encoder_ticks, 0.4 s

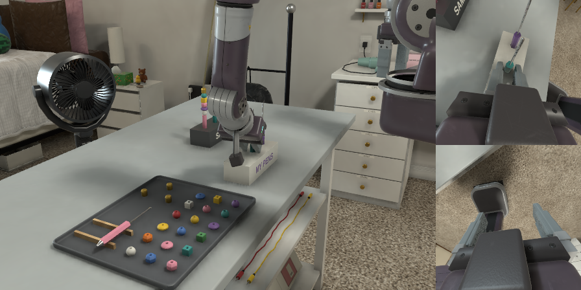R joints 18 7 21 128 0 24 -18, 313 -270 997, 0 0 -100, 0 -100 0, 94. L joints 13 50 32 93 96 47 -172, 464 116 849, 30 -68 -67, -91 -41 0, 23. Torso joints 750. Base. Camera -163 826 1206, 68 -65 -35, -69 -72 -1
2252,2126,2288,3507,2049,2319,1844,94,2197,2612,2410,3105,3138,2582,87,23,750,0,0,2048

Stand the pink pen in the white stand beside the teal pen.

2252,2126,2288,3508,2049,2319,1844,94,2211,2608,2410,3110,3124,2585,87,23,750,0,0,2048
